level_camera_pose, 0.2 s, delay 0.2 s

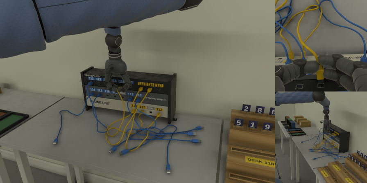R -117 447 1068, -1 99 12, -90 -6 44, 1, tips 0 -15 158, 15 3 160, -15 14 162. Base. Camera 624, -1 39 92, 100 4 0
R471612517499599512410494544001t500500500i500500500m500500500 B500500500

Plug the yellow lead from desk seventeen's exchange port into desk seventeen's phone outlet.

R471611517499599512410494544000t500510495i500493496m500488494
